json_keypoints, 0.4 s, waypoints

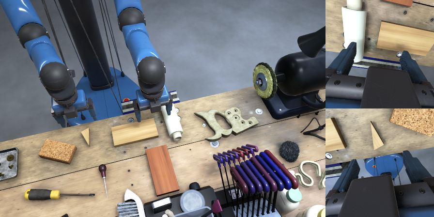R 638 -33 93, 0 0 -100, 0 -100 0, 94. L 683 216 93, 0 0 -100, 0 -100 0, 94. Camera 1133 128 837, -52 14 -84, 26 97 0
{"right": {"points": [638.0, -33.2, 212.8, 638.1, 23.9, 92.8, 638.0, -90.1, 92.8]}, "left": {"points": [683.4, 215.8, 212.8, 683.3, 158.8, 92.8, 683.3, 272.8, 92.8]}}

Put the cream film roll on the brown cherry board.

{"right": {"points": [623.3, -83.6, 210.9, 640.0, -23.5, 93.6, 640.2, -137.5, 90.7]}, "left": {"points": [634.7, 239.5, 203.9, 665.0, 189.2, 87.9, 665.1, 289.2, 87.7]}}
